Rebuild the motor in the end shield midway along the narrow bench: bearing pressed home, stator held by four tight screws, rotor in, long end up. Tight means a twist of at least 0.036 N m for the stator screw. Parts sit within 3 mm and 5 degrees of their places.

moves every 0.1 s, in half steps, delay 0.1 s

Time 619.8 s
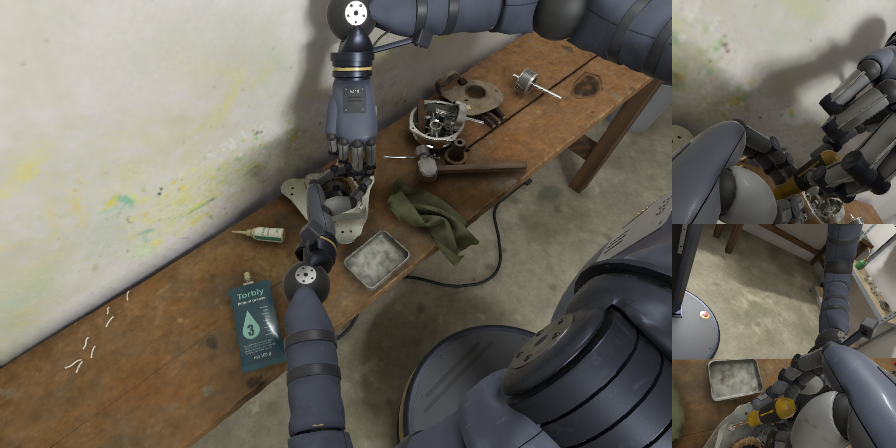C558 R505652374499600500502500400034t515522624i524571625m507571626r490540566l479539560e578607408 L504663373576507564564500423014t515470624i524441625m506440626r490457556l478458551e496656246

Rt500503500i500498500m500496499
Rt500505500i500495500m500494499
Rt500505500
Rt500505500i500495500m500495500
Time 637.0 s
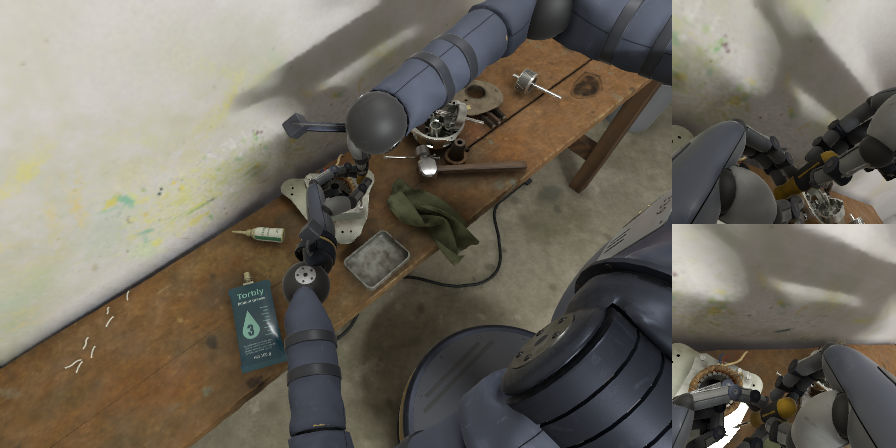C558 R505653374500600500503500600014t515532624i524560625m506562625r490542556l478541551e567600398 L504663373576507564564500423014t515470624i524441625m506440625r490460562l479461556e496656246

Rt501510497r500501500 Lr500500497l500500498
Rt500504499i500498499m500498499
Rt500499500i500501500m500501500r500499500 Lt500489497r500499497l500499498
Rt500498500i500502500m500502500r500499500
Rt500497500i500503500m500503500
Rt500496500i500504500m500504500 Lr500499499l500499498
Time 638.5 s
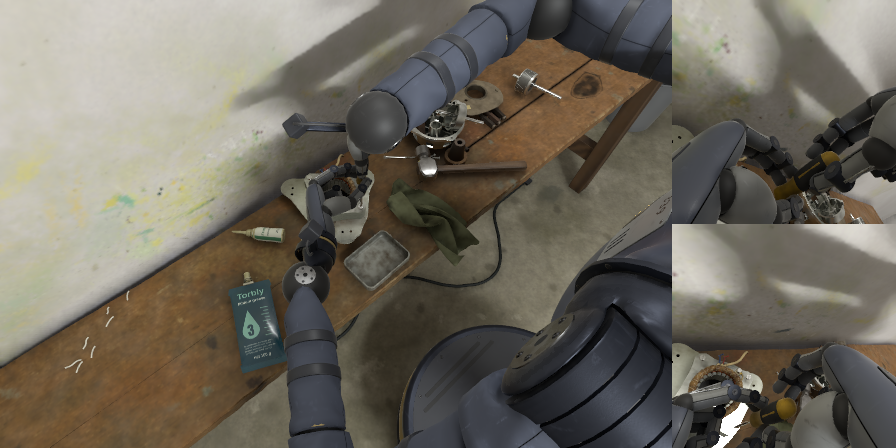C558 R505653374500600500494500600032t515523624i524571625m506571625r490540564l478539559e568597400 L504663373576507564564500423014t515470624i524441625m506441625r490458556l478459551e496657246

R504498498500400500500r500500502
R506498498500392500500
R506502499500392500500
R503500503498392501500
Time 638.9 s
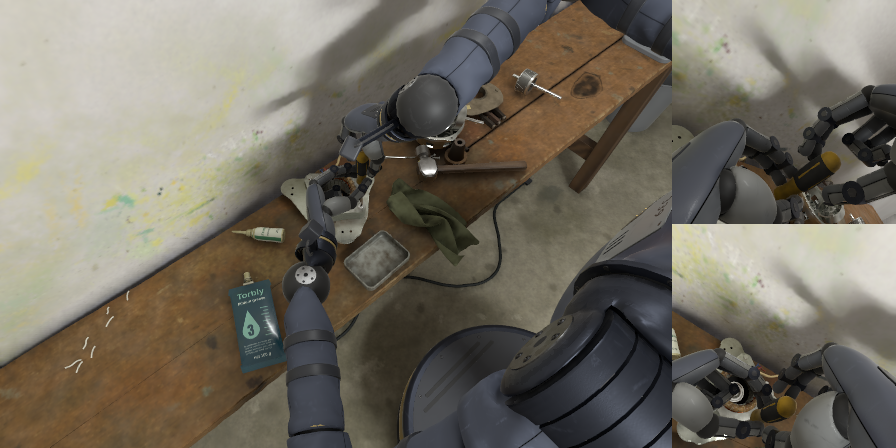C558 R506653373500600501427500568032t515523624i524571625m506571625r490540566l479539560e581592412 L504663373576507564564500423014t515470624i524441625m506441625r490458556l478459551e496657245

R502500504498394501500
R503500503498398501500e570494535
R502500504498408501500
R497498503499418503500
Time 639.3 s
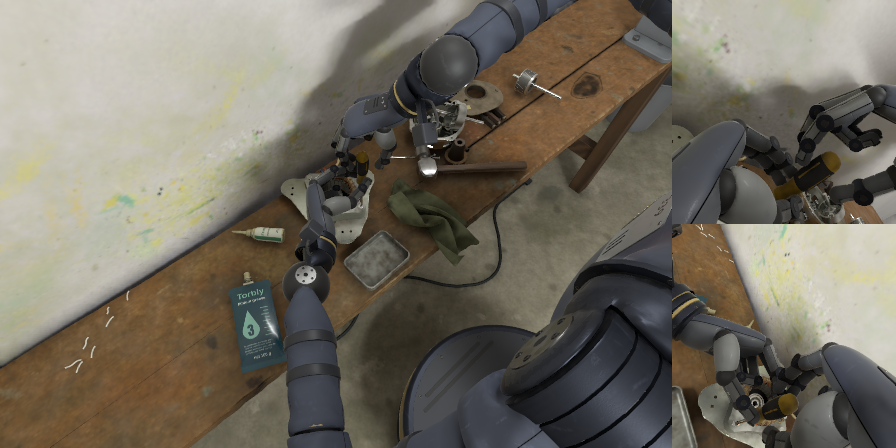C558 R506653374501600500400501501032t515523624i524571625m506571625r490540566l479539560e595590420 L504663373576507564564500423014t515470624i524441625m506441625r490458556l478459551e496657245

R497500503499426503500
R497500503498430501500
R497498503498430501500
R499498503500430500500e489560494
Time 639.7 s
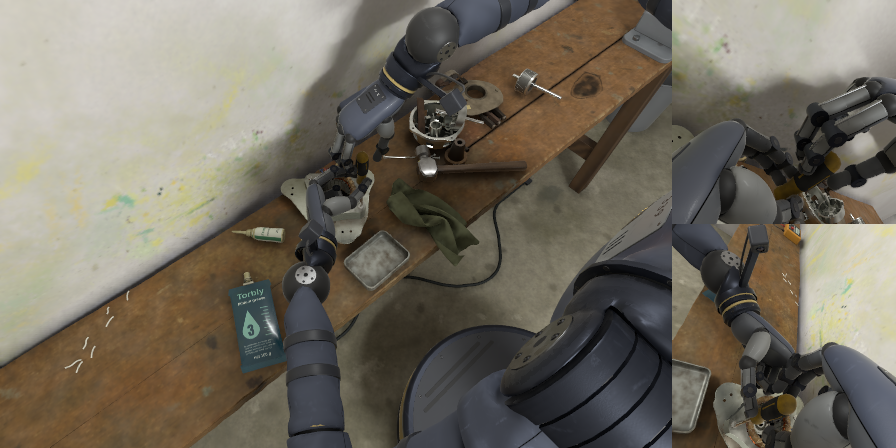C558 R506653375500600500414500450032t515523624i524571625m506571625r490540566l479539560e597593420 L504663373576507564564500423014t515470624i524441625m506441625r490458556l478459551e496657245

R498500501500424500500e476586484 Le500500500
R499502503500410500500
R497502503500400500500
R494498501500394500500
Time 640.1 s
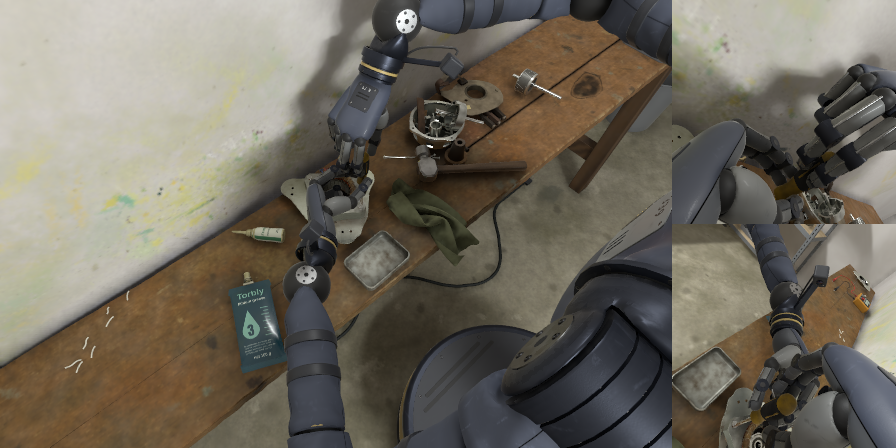C558 R505653375500600500461500408032t515523624i524571625m506571625r490540566l479539560e588607415 L504663374576507564564500423014t515470624i524441625m506441625r490458556l478459551e495656245

R497500497500408500500
R498498494500448500500
R500500496
R501500497
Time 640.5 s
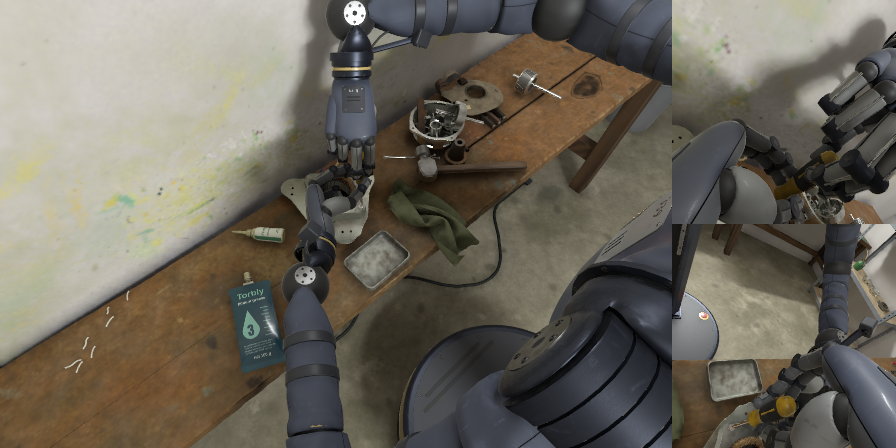C558 R505653374500600499502499400032t515523624i524571625m506571625r490540566l479539560e578607408 L504663373576507564564500423014t515470624i524441625m506441625r490458556l478459551e495657245

hold
hold
Rt500502500i500498500m500498500
Rt500504500i500496500m500496500
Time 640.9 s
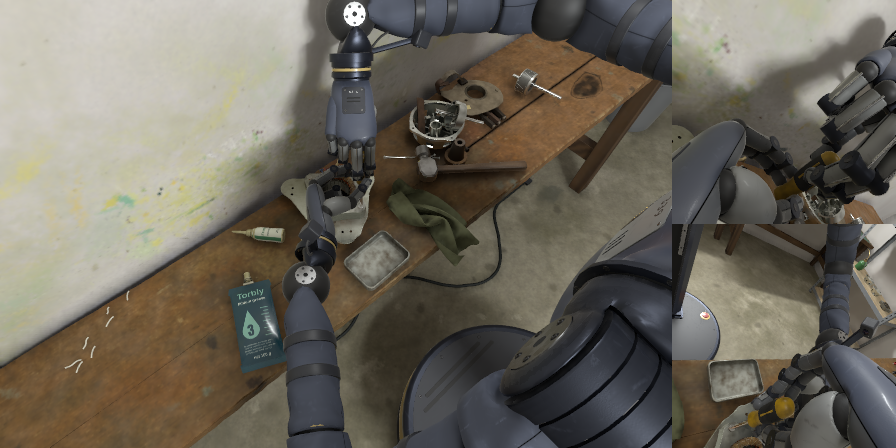C558 R505653374500600500502500400032t515523624i524570625m506570625r490540566l479539560e578607408 L504663373576507564564500423014t515470624i524441625m506441625r490458556l478459551e496657245

Rt500504500i500496500m500496500
Rt500504500i500496500m500496500
Rt500503500i500496500m500496500
Rt500503500i500496500m500496500
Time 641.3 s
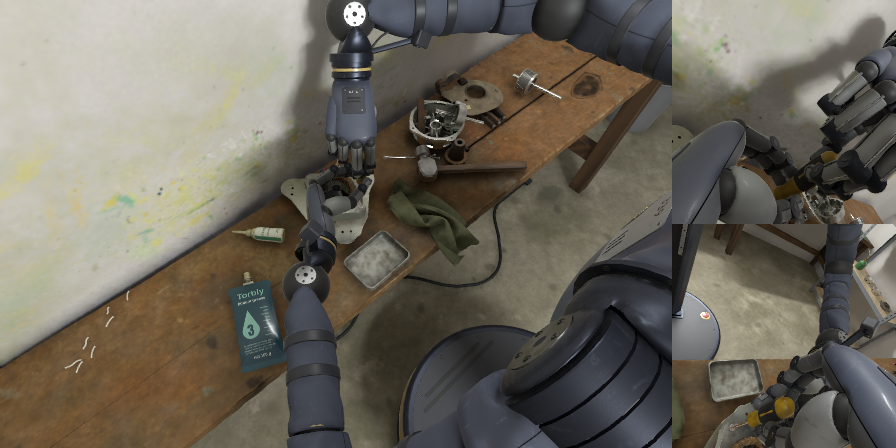C558 R505653374500600500502500400022t515528624i524565625m506565625r490540566l479539560e578607408 L504663373576507564564500423014t515470624i524441625m506441625r490458556l478459551e496657245

Rt500503500i500496500m500495500
Rt500504500i500495500m500495500
Rt500499500m500495500
Rt499500500i499500500m501500500
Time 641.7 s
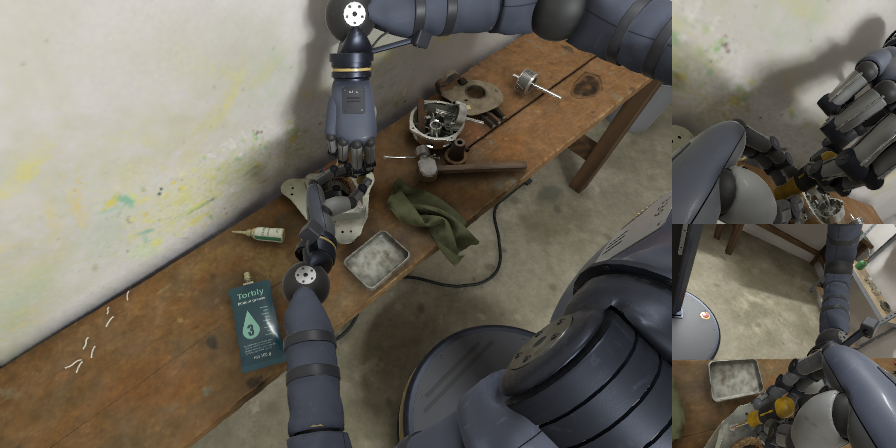C558 R505653374500600500502500400016t515529625i524561626m506560626r490540566l479539560e578607408 L504663373576507564564500423014t515470624i524441625m506441625r490458556l478459551e496657245

Rt500505499i499499499m500499499l500500499
Rt501511497i499497498m500498498r500500497l500500498
Rt501513497i499495499m499495498l500500497
Rt501511497i499495499r500500497
Ri499494498r500500497l501501497
Ri499494498r500500497 Lt499489497i499505499m500506497r500499499
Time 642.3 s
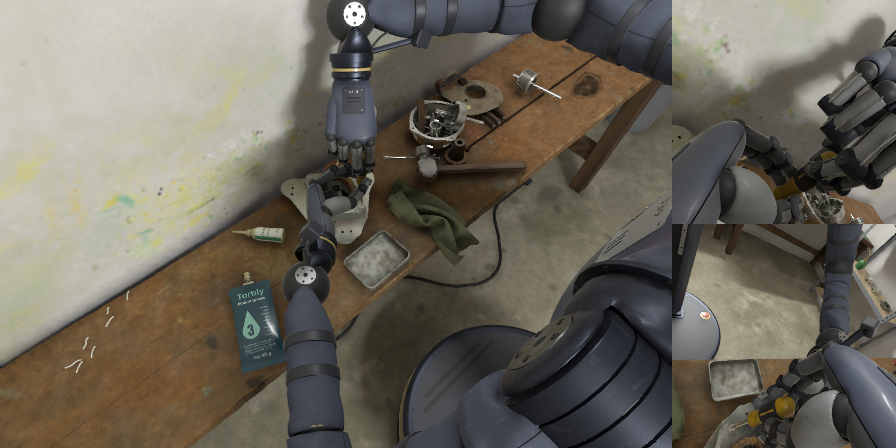C558 R505653374500600500502500400014t515531624i524561625m506560625r490540563l479539557e578607408 L504663373576507564564500423014t515470624i523441625m506441625r490458556l478459551e496657245

Rl501501498
Rr500500497l500500498 Lt499491498m500505498
Lt500496499i500502499m500502499
Rr500501497l500500498 Lt500501500i500499500m500499500r500501500
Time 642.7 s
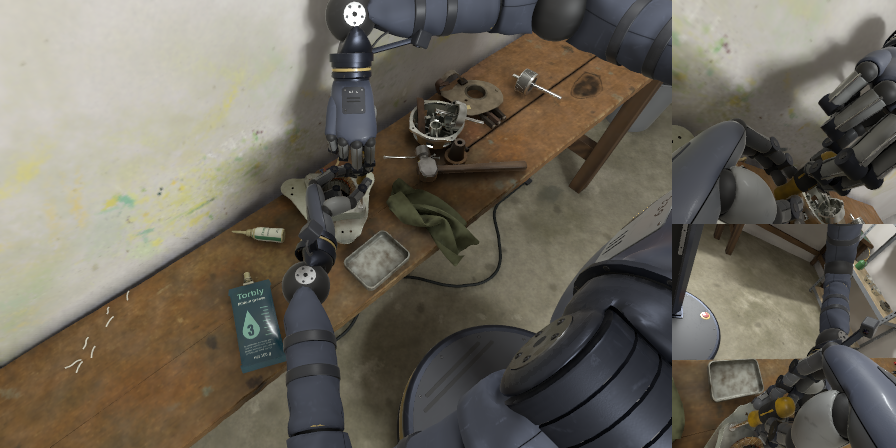C558 R505653374500600500502500400014t515531624i524561625m506560625r490540559l479540553e578607408 L504663373576507564564500423015t515471624i524441625m507440625r490457556l478459551e496657245

Lt500502500i500498500m500498500
Lt500503500i500497500m500497500
Rr500501499l500501499 Lt500504500i500496500m500496500
Lt500504500i500493500m500492500r500502502l500501501
Lt500502500i500494500r500501506l500502505
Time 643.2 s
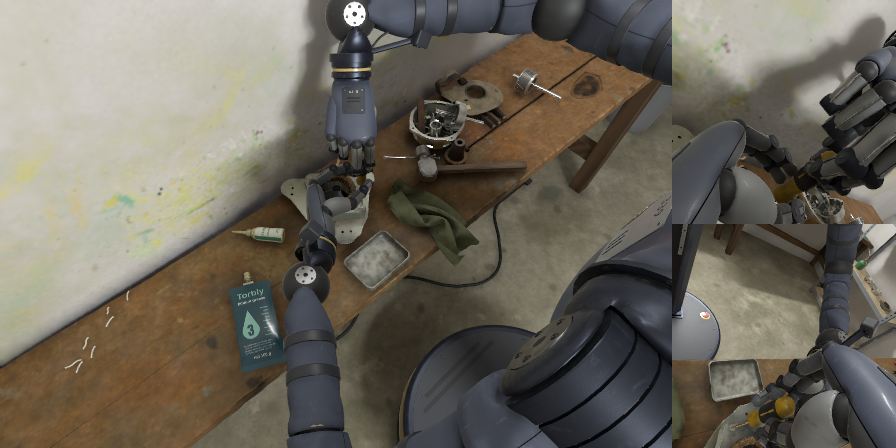C558 R505653374500600500502500400014t515531624i524561625m506560625r490541557l478541552e578607408 L504663373576507564564500423025t515475625i523436625m507435625r490459556l478459551e496657245

Rt500510497r499501499l500501499 Lr500501505l500501504
Li500498500l501501506
Lt500499500r500500502
Lr500500502l501501504
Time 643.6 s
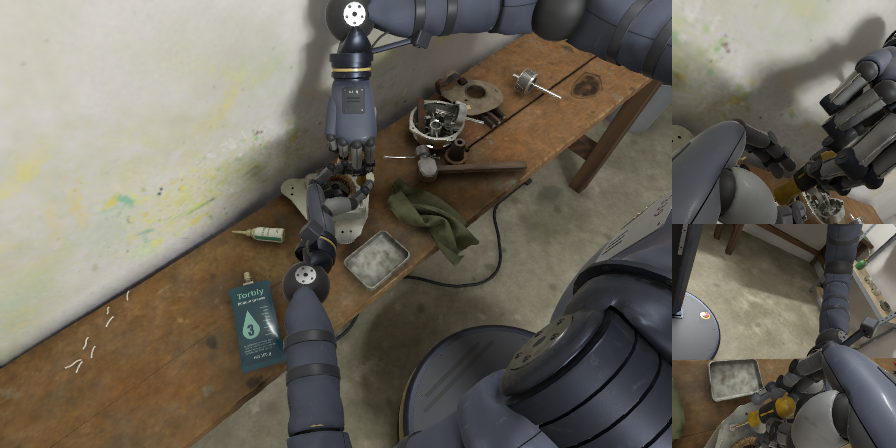C558 R505653374500600500502500400014t515531624i524561625m506560625r490542556l478542551e578607408 L504663373576507564564500423029t515476624i523431625m507431625r490460562l479461557e496657245

Lr500500502l500500502
Lr500500502
R502500499500504500500 Lr500500502
R503500501500536500500 Lr500500502
R502502504502580499500
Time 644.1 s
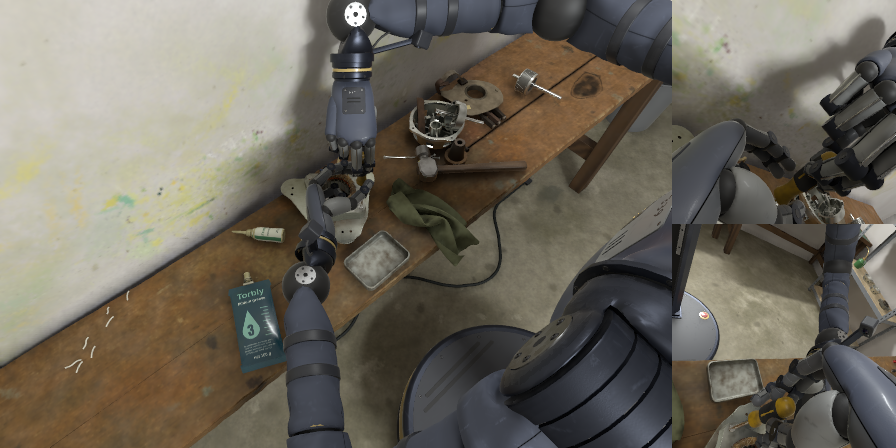C558 R505653374500600500492500400014t514531624i524561625m506560625r490542556l478542551e580608410 L504663373576507564564500423029t515475624i523431625m507431625r490460565l478461559e496657245

R503502507501600502500e581492552
R506502504499600503500
R504502500498594501500
R502502499498586501500
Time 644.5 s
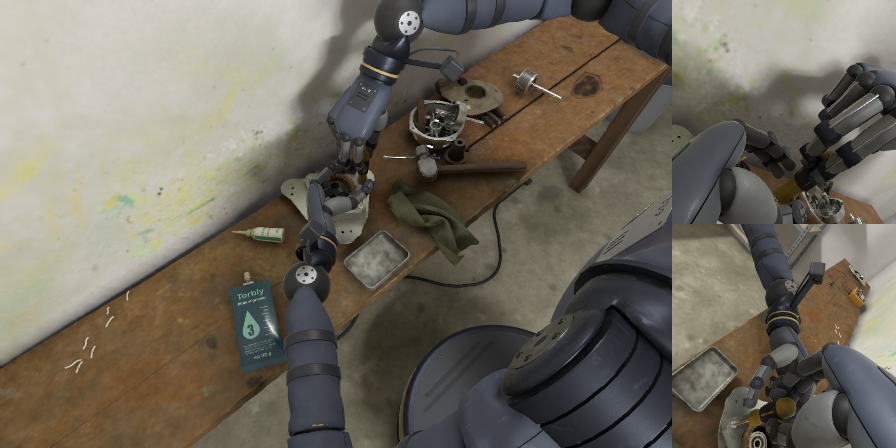C558 R506653375500600500428500431014t514531624i523561625m506560625r490542556l478542551e595605419 L504663373576507564564500423029t515475624i523431625m507431625r490460566l478461559e496657245

R502502499500580500500
R504502498500580500500e514486507
R503502497500580500500t502510497r500501500
R501502497500582500500
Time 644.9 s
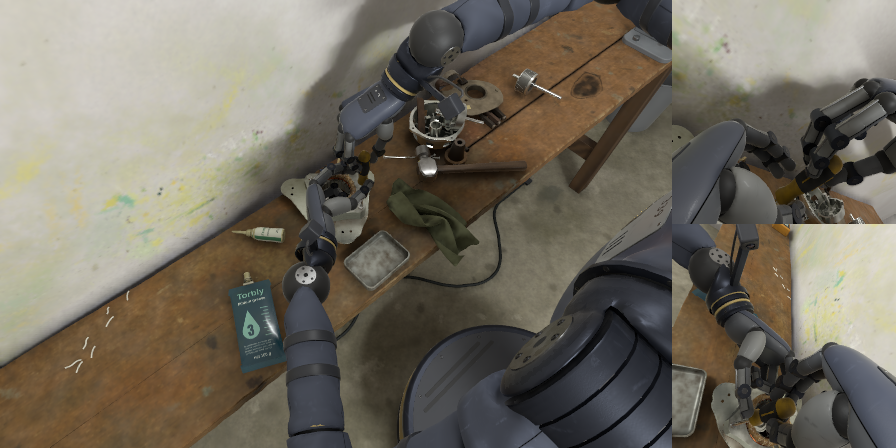C558 R506653374500600500402500482014t514531624i523561625m506560625r490542556l478542551e599601421 L504663373576507564564500423029t515475624i523431625m507431625r490460566l478461559e495657245

R498502496500590500500
R498502494500600500500
R498502494500606500500
R498502496501610497500e415510449
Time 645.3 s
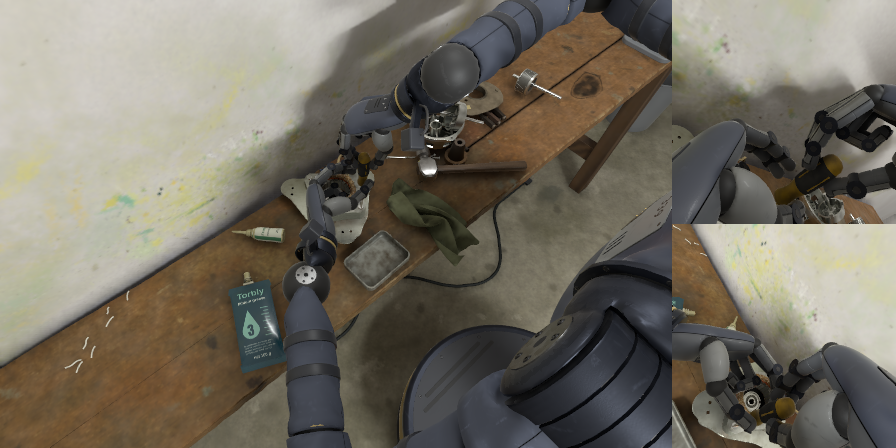C558 R506653373499600499414499551014t515531624i523561625m506560625r490543556l478542551e588603416 L504663373576507564564500423029t515475624i523431625m507431625r490460566l478461559e495657245

R497502497501612497500
R496502495501612497500e411482434
R498502496501612497500e416456431
R497500499501610497500e430476432
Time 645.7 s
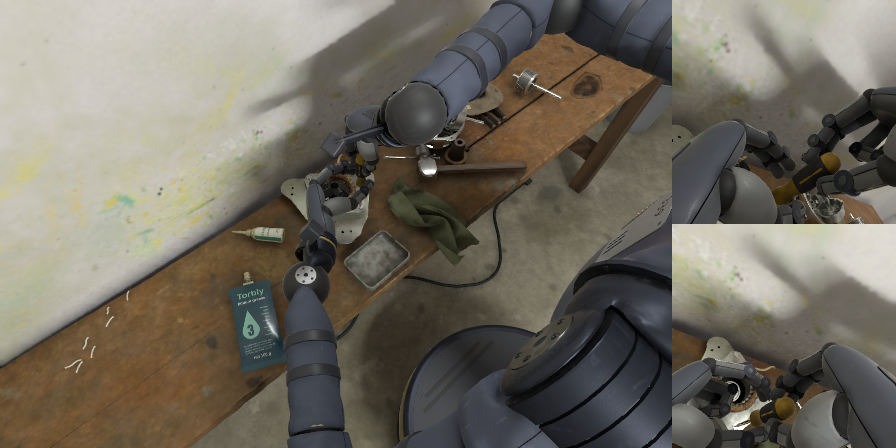C558 R505653373499600500478500598014t515531624i523561625m506560625r490543556l478542551e571600403 L504663373576507564564500423029t515475625i523431625m507431625r490460566l478461559e496657246

R499500503499576498500
R502502506e484494483
R503500507499506498500e497484499
hold
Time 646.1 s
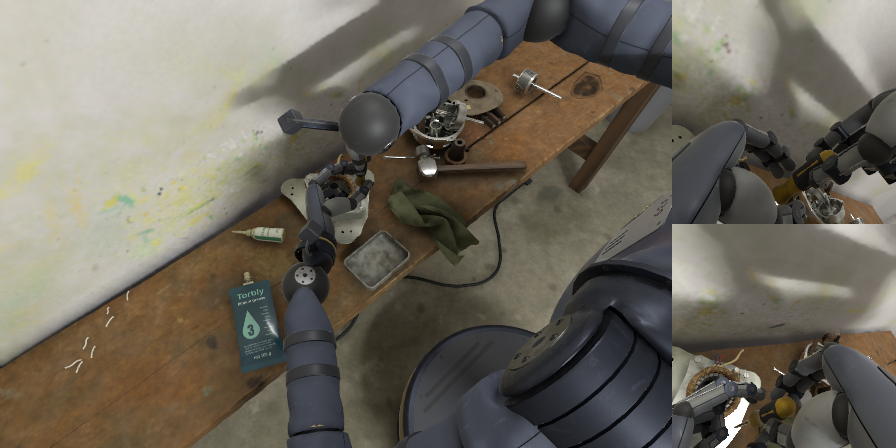C558 R505653374499600500512500599014t515531624i523561625m506560625r490543556l478542551e565599397 L504663373576507564564500423029t515475625i523431625m507431625r490460566l478461559e496657246

hold
hold
Lt500497500i500502500m500502500
Lt500494500i500505500m500505500
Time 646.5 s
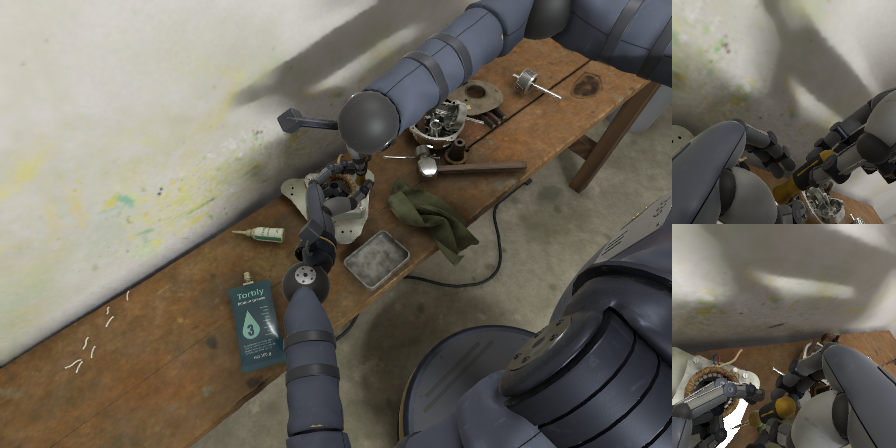C558 R505653374500600500512500599014t515531624i523561625m506560625r490543556l478542551e565598397 L504663373576507564564500423028t515475624i523432625m507431625r490460566l478461559e495657245

hold
Lt500495500i500505500m500505500
Lt500498500i500505500m500505500
Lt500501500i500505500m500505500
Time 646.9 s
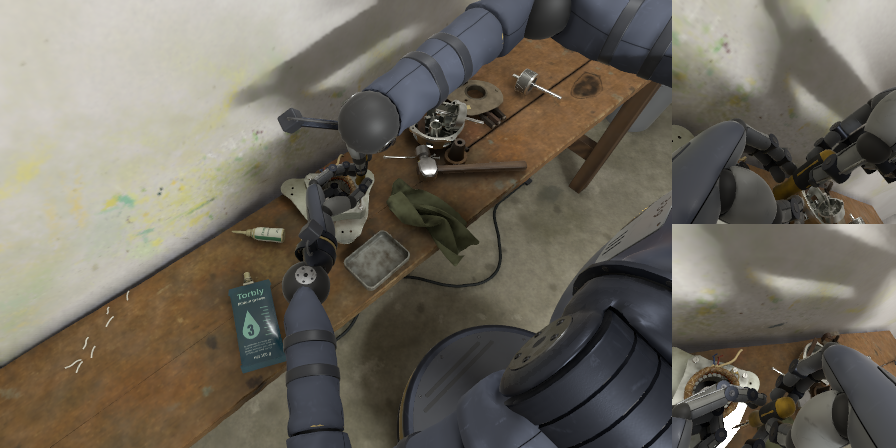C558 R505653374500600500512500599014t515531624i524561625m506560625r490543556l478542551e565598397 L504663373576507564564500423017t515470625i524438626m507437625r490460566l478461559e495657245

Li500505500m500505500
Rt503510498m500495498 Lt500495499i500501499m499501499
Lt501490498i500502499m499502499r500500499l501500499
Lt501485496i499504498m499503498r500500497l501500497
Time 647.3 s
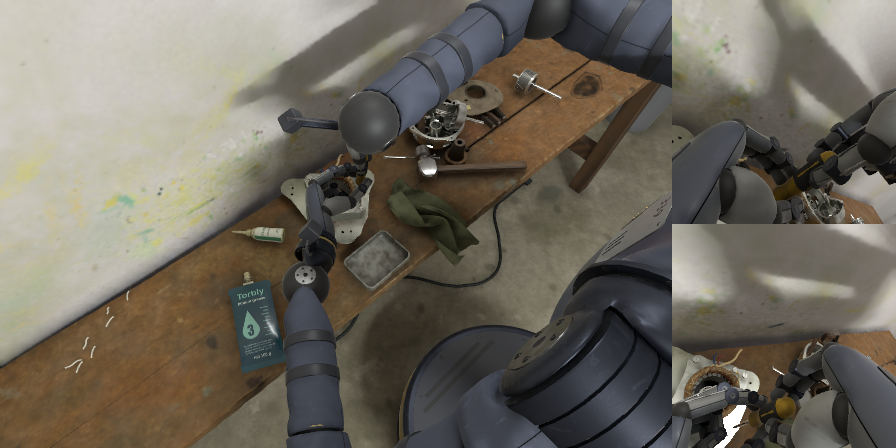C558 R505653374500600500512500599014t515531624i524561625m506560625r490543556l478542551e565598397 L504663373576507564564500423015t515470625i524439625m506439625r490460566l479461559e495657245

R500502500 Li499505498m500505498
Li499506498m500506497r500500497
Li499507498r500500497l501500498
Ll501499498
Lm500506498r500500497l500500498
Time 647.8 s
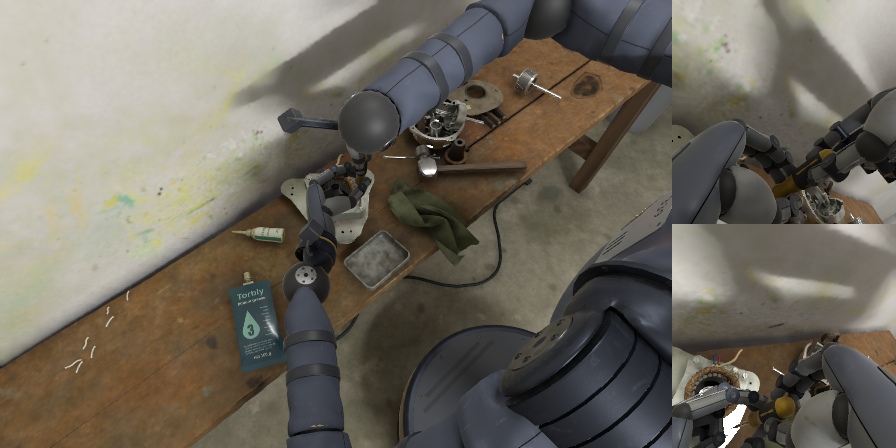C558 R505653374500600500512500599014t516531624i524561625m506559625r490543556l478542551e565598397 L504663373576507564564500423014t515468624i524439625m506439625r490460561l479460555e495657245

Rt501509498i500496499m500496499 Ll500500498
Rt500504499i500498499m500498499 Li499506498r500499497l500500498
Rt500499500i500501500m500501500
Rt500498500i499502500m500502500
Rt500497500i499503500m500503500 Lr499499498l500499499
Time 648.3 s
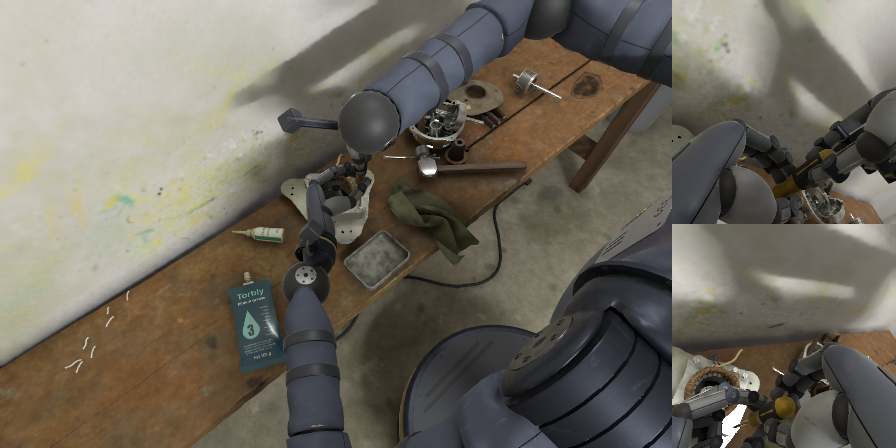C558 R505653374500600500512500599017t516530624i524562625m506561625r490543556l478542551e565598397 L504663373576507564564500423014t515468624i524439625m507439625r490459558l479460553e495657245

Rt500496500i500504500m500504500
Rt500493500i500507500m500509500r500499504l500499503
Rt500495500 Lr500498499l500499499
Ri500504500r500498507l501498506
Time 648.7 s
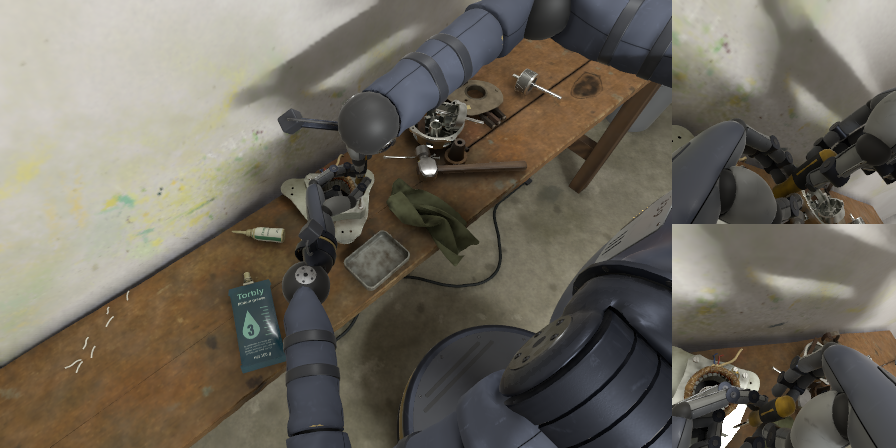C558 R505653374500600500512500599030t515523624i523569625m506569625r490542559l478541553e565599397 L504663373576507564564500423014t515468624i524439625m507439625r490458556l478459552e495657245

Rr500500504l500499503
Rr500501503l500500503
R500498500r500500502l500500502
R500498500500498500500
R499498498500464500500e514476518
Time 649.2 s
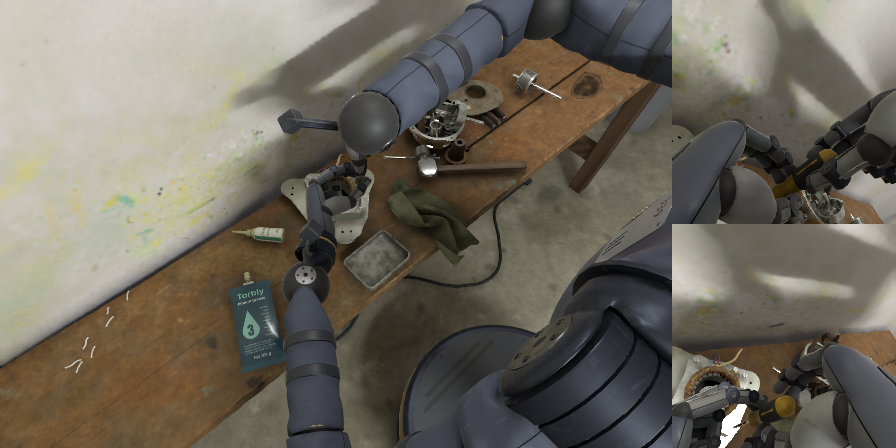C558 R505653374500600500512500599033t515523624i523570625m506571625r490542564l478540558e565598397 L504663373576507564564500423014t515468624i524439625m507439625r490457556l478459551e495657245

R501498497500422500500r500499501l501500501e537450541
R506498498500400500500
R506500498500394500500r500499501
R504502500500394500500r500500501l500499501
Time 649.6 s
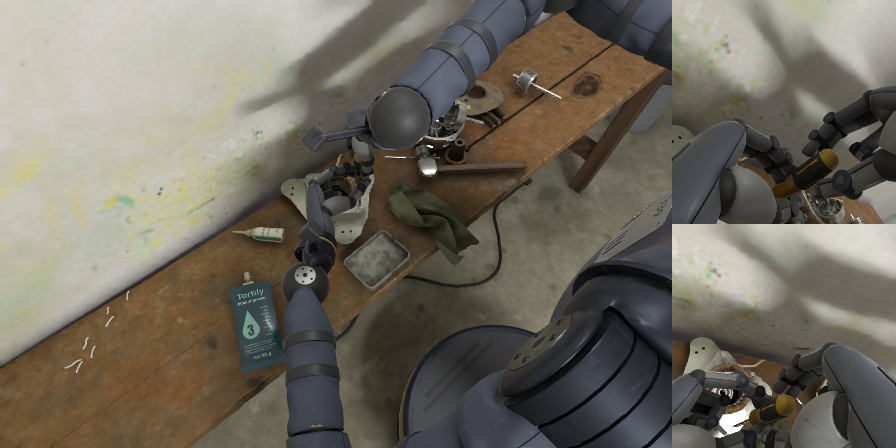C558 R505653373500600500457500590033t515523624i524570625m506571625r490540565l479540559e576591407 L504663373576507564564500423014t515468624i524439625m507439625r490457556l478459551e496657246

R503500503500394500500r500500501
R503498503498392501500e586496553
R503498503499394503500
R502498504499404503500
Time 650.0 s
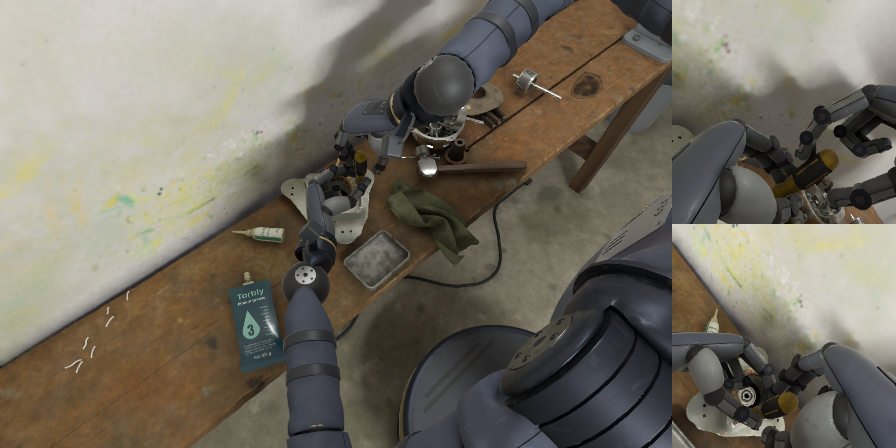C558 R506653374501600500405501533033t515523624i524571625m506571625r490540566l478539560e592590418 L504663373576507564564500423014t515468624i524439625m507439625r490457556l478459551e495657245

R500500504498416501500e538492517
R498500505498424501500
R497498503498430501500
R497500503498432501500
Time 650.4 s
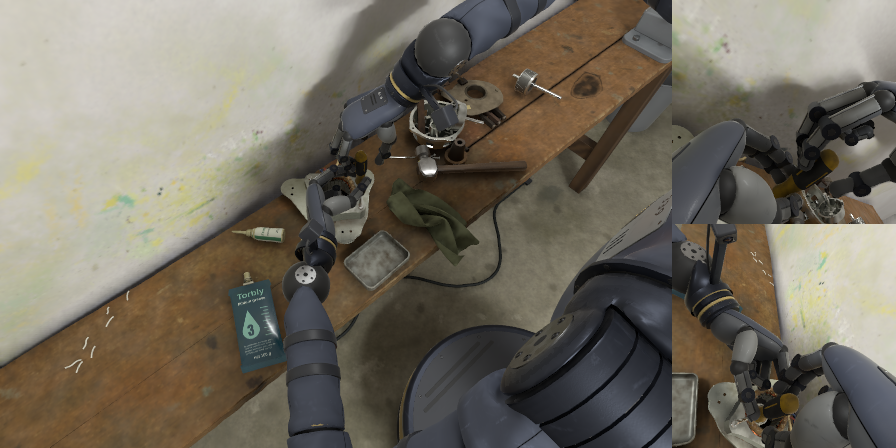C558 R506653374500600501404500472033t515523624i524570625m506571625r490540566l478539560e597589420 L504663373576507564564500423014t515468624i524439625m507439625r490457556l478459551e496656246

R496498502499430503500e493556499
R496500502500422500500e483590490
R499502503500414500500e462588477
R499502503500406500500
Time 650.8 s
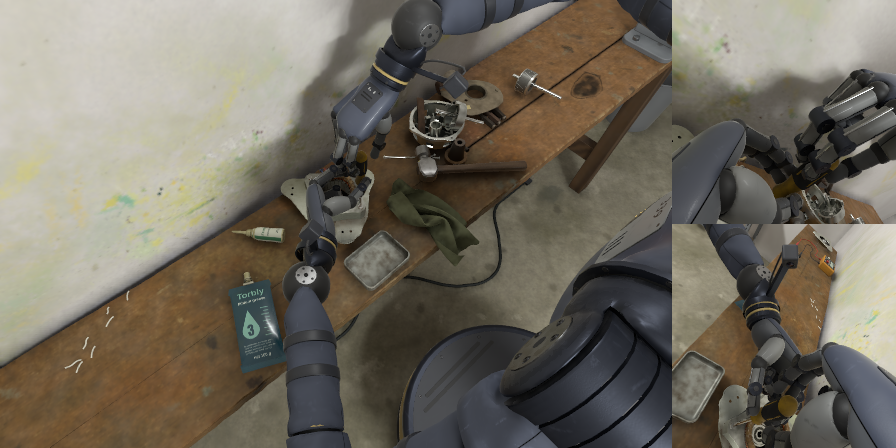C558 R505653375500600500432500426033t515523624i524571625m506571625r490540566l478539560e593604418 L504663373576507564564500423014t515468624i524439625m507439625r490457556l478459551e495657245

R496500502500398500500
R497498497500418500500
R497500493500458500500
R500500496503488501500
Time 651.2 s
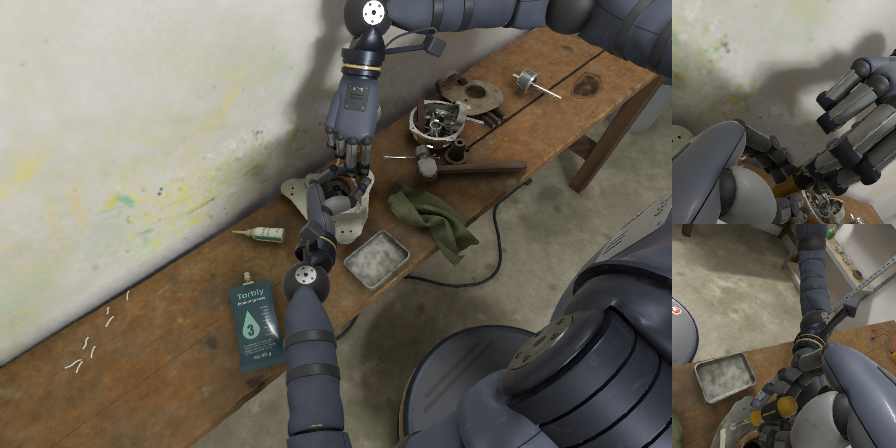C558 R505653374500600499488499401033t515523624i524571625m506571625r490540566l478539560e581608410 L503663373576507564564500423014t515468624i524439625m507439625r490457556l478459551e495657245

R502500499
hold
hold
hold
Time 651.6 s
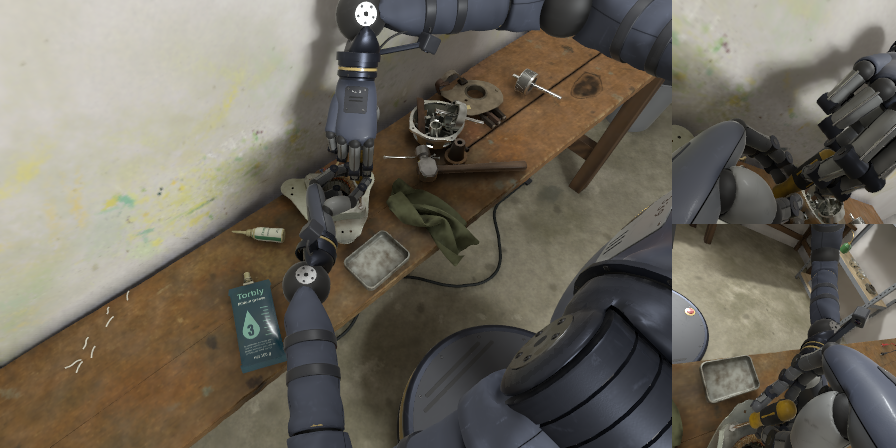C558 R505653374499600500490500401033t515523624i524571625m506571625r490540566l478539560e581607410 L504663373576507564564500423014t515468624i524439625m507439625r490457556l478459551e495657245

R499498503t500502500m500499500
R498498505t500507499i500497500m500497500r500500499l501500499
Rt500502500i500499500m500499500r500499500l501500500
Rt500505499i500497499m500498499r500500499l500500499
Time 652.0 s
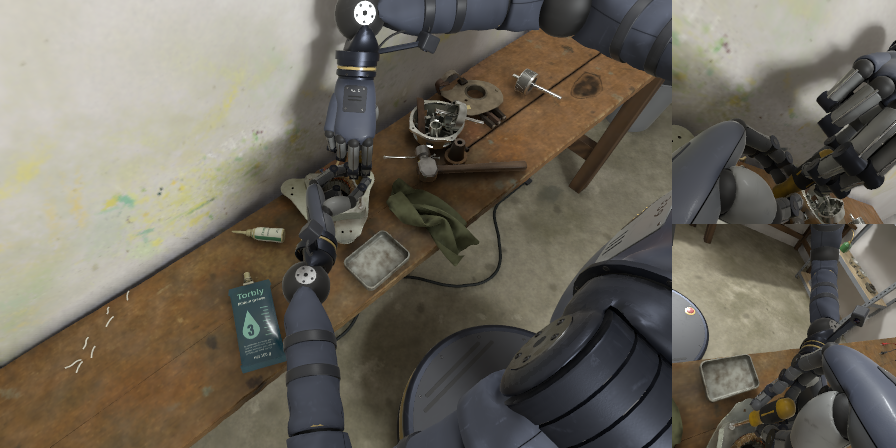C558 R504653375499600500490500401028t515526624i524569625m506569625r490540566l479539559e581607410 L504663373576507564564500423014t515468624i524439625m507439625r490457556l478459551e495657245

Rt500498500i500499500m501500500r500500501l500500501
hold
Rt500501501i500498501m500497501
Ri500496500m500496500
Rt500504500i500495500m500495500
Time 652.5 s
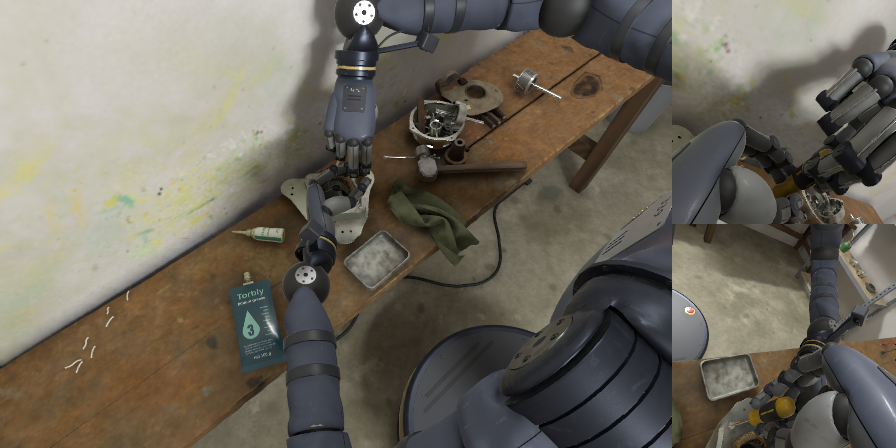C558 R504653375499600500490500401024t515527625i524566625m506566625r490540566l479539560e581607410 L504663373576507564564500423014t515468624i524439625m507439625r490457556l478459551e495657245

Rt500505500i500495500m500495500
Rt499505500i500495500m500495500
Ri500495500m500495500
R500500500t500502499i500498499m500499499r500500499l500500499
Rt501507498i499497499m499497499r500500498l500500498
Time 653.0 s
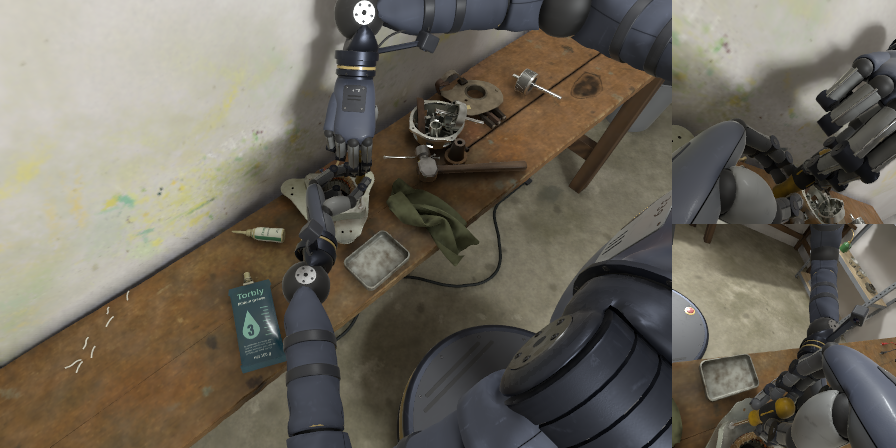C558 R504653375499600500490500401016t515530625i524561626m507562626r490540566l479539560e581607410 L504663373576507564564500423014t515468624i524439625m507439625r490457556l478459551e495657246

Rt501512496i499496498m499496497r500500497l501500497
Ri499495498r500500497
Rt501512497i499493498m500494498r500500497l501501497
Rt501511497r500500497
Rr500500497l500500498
Rr500500497l500500498
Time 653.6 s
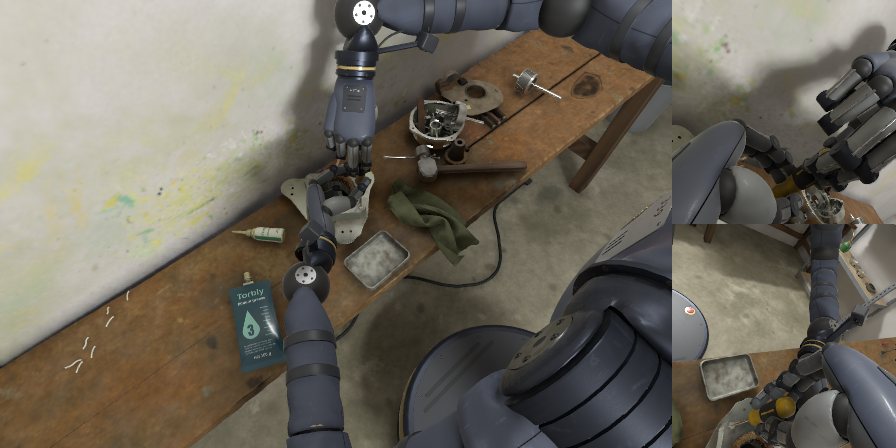C558 R504653375499600500490500401014t515532624i524561625m506561625r490540561l479540555e581607410 L504663373576507564564500423014t515468624i524439625m507439625r490457556l478459551e495657245

hold
Rr500501497l500501498 Lt501492498i499505499m499505498
Lt500497499i500502499m500502499
Lt500501500i500499500m500499500
Rm500495498r500501499l500501498 Lt500502500i500498500m500498500
Lt500503500i500496500m500496500
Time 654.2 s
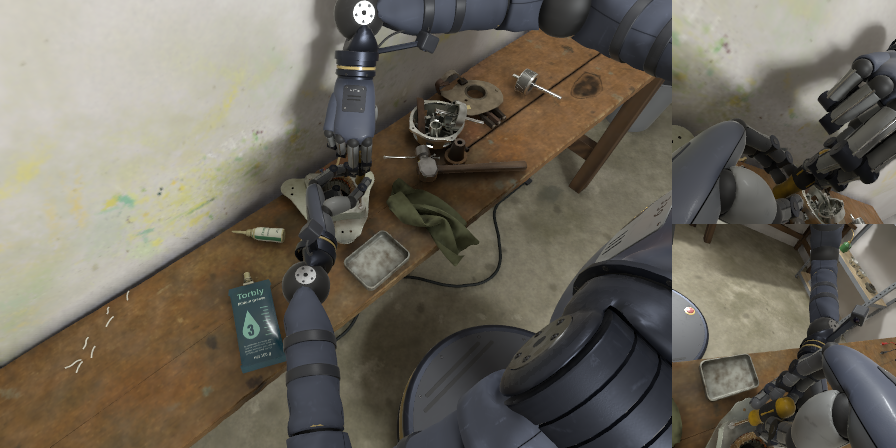C558 R504653375499600500490500401014t515532624i524561625m506561625r490541557l478541552e581607410 L504663373576507564564500423017t515470625i524438625m507438625r490457556l478459551e495657245

Lt500504500i500496500m500496500
Rr499501499 Lt500505500i500494500m500494500r500502504l500500503
Lt500503500l500501503
Lr500502507l501502506
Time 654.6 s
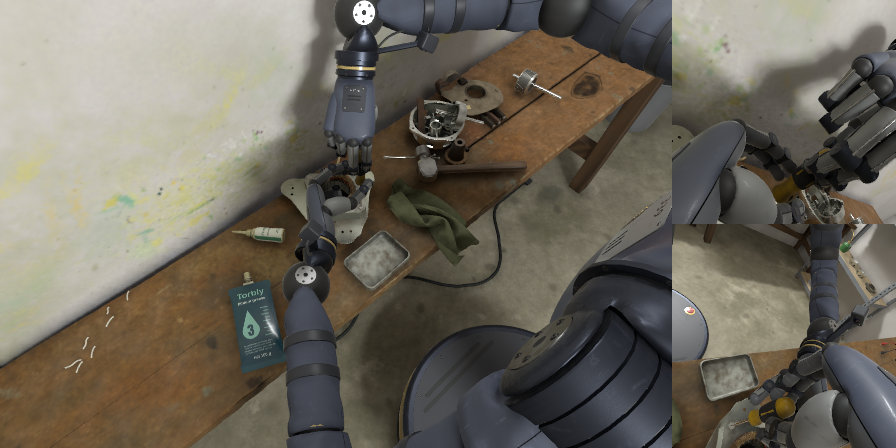C558 R504653375499600500490500401014t515532624i524561625m506561625r490542556l478541551e581607410 L504663373576507564564500423028t515475625i524432625m507432625r490459559l478459553e495657245

Lr500500504l501501503
Lr500500504l500500503
Lr500500502l500500502
Lr500500502
R501500497 Lr500500502
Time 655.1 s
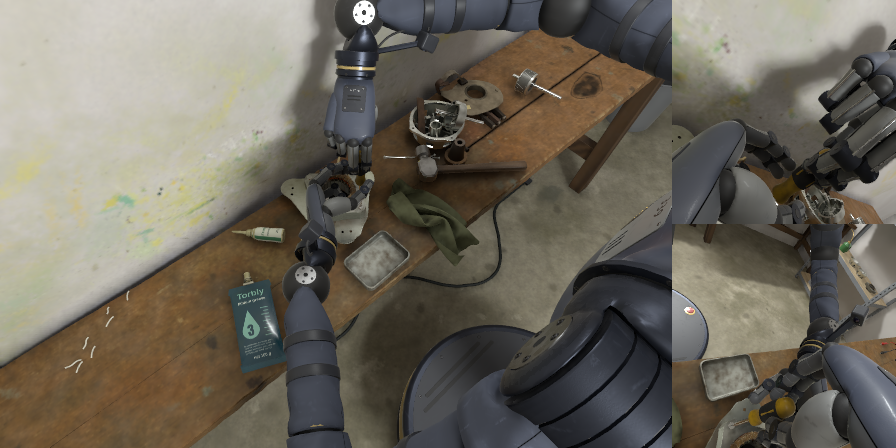C558 R504653375499600500490500401014t515532624i524561625m506561625r490542556l478541551e581607410 L504663373576507564564500423029t515475624i524431625m506431625r490459564l478460558e495657245

R503500497500508500500 Ll500500501
R504500498500544500500e537498525 Lr500501501
R503502503500580500500
R506502504500594500500e573484543 Ll501501501
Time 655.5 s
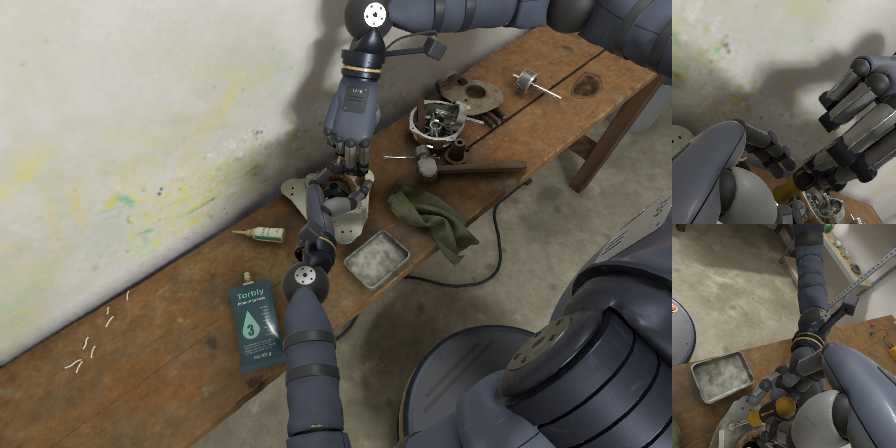C558 R505653374500600501461501408014t515532624i524561625m506561625r490542556l478541551e588607415 L504663373576507564564500423029t515475624i524431625m506431625r490460566l478460559e496657246

R505502502498594501500
R504502498498588501500
R503502497498582501500
R503502497500578500500e517482508
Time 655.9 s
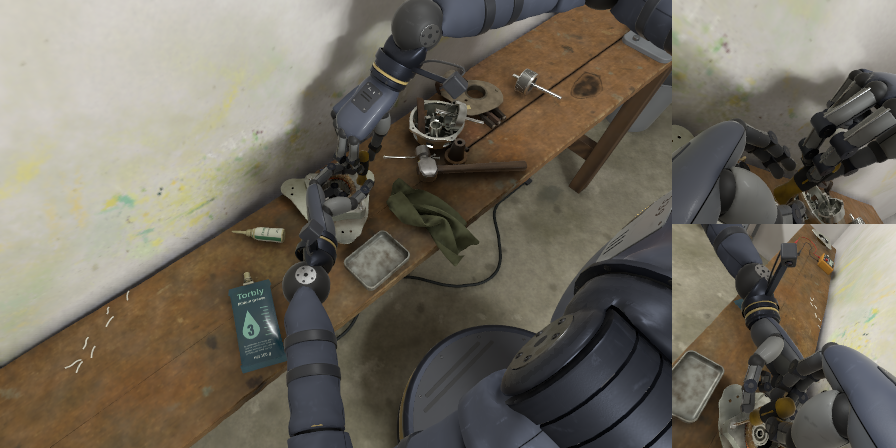C558 R506653374500600500413500451014t515532624i524561625m506561625r490542556l478541551e598601421 L504663373576507564564500423029t515475624i524431625m506431625r490460566l479461560e496657246

R501502497500578500500
R499502498500580500500
R499502498500586500500
R498502496500596500500
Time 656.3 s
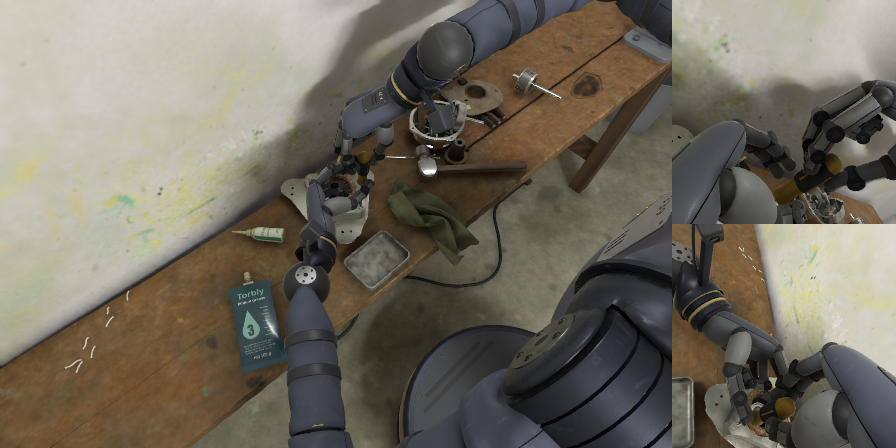C558 R506653374500600500400500508014t515532624i524561625m506561625r490542556l478541551e596600420 L504663373576507564564500423029t515475624i524431625m506431625r490460566l479461560e496656246

R498502496500602500500e434504467
R498502496500606500500
R497502497501606497500
R497502497501606497500e415506439
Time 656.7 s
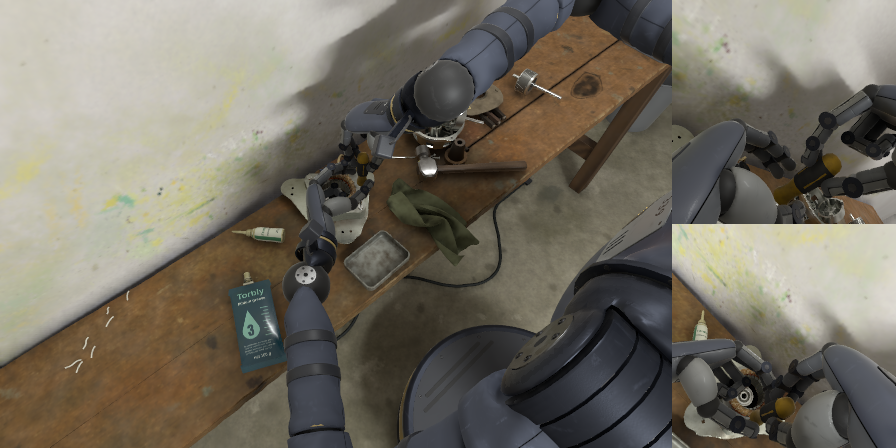C558 R505653373499600500434500575014t515532624i524561625m506561625r490542556l478541551e581603411 L504663373576507564564500423029t515475624i524431625m506431625r490460566l479461560e496657246

R498502496499606498500e418472435
R497502499501606497500e427458436
R498502501501586497500
R499500503501546497500t505511497r500501499
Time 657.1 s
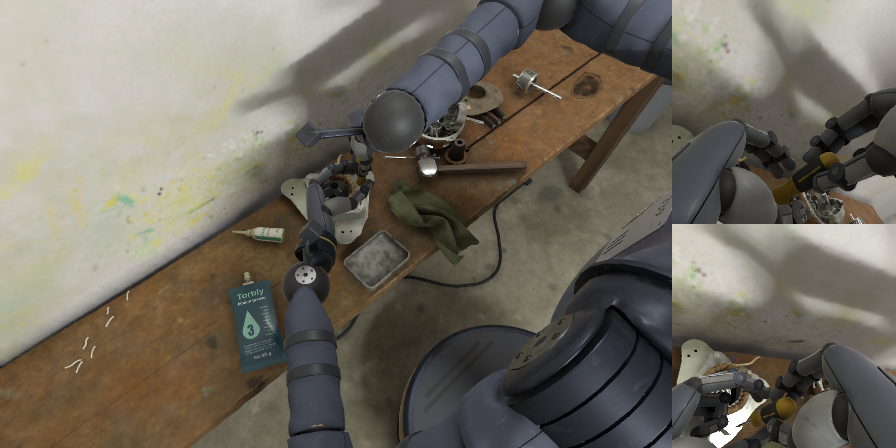C558 R505653373499600501500499600014t512532624i524560625m506562625r490542556l478541551e567598399 L504663373576507564564500423029t515475624i524431625m506431625r490460566l479461560e496657246

R502500506
R504502505499502498500
Rt507511497
hold
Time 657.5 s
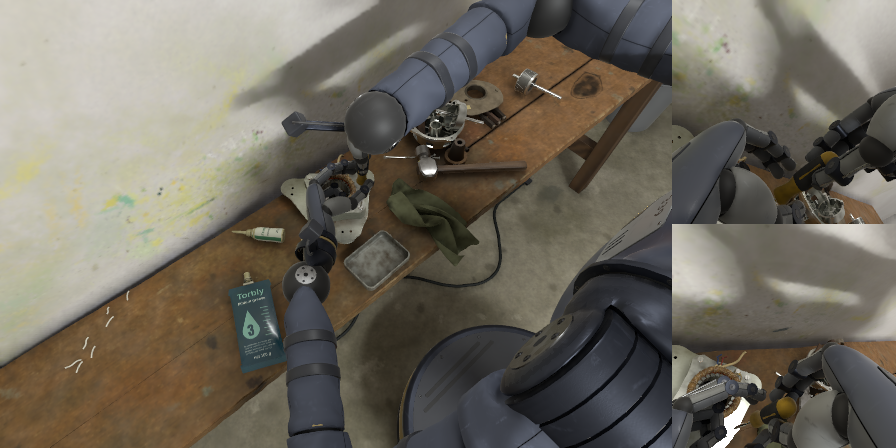C558 R505653374499600500506500600014t512532624i524560625m507562625r490543556l478541551e566599398 L504663373576507564564500423029t515475624i524431625m506431625r490460566l479461560e496657245

hold
Rt508511497m499493497
R500500500500508500500
R500500500500536500500e482494479
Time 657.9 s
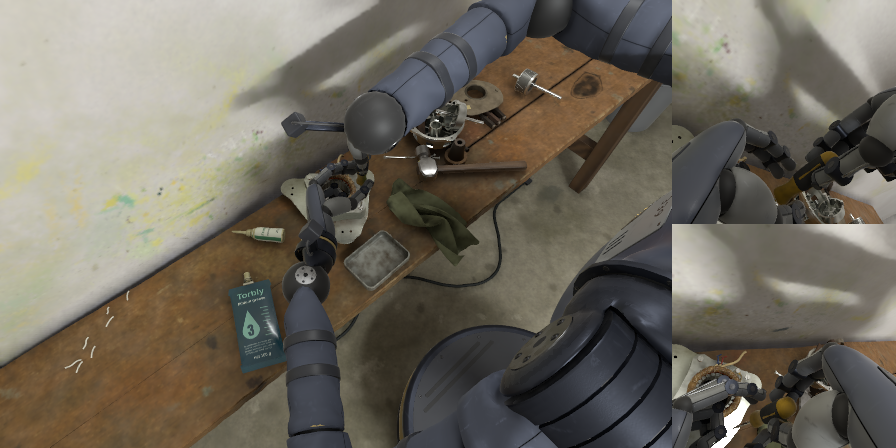C558 R505653374499600500508500600014t513532624i524560625m506561625r490543556l478541551e566599398 L504663373576507564564500423029t515475624i524431625m506431625r490460566l479461560e496657245

R500502500500552500500e474482470
R498500501500534500500
R500500500
hold
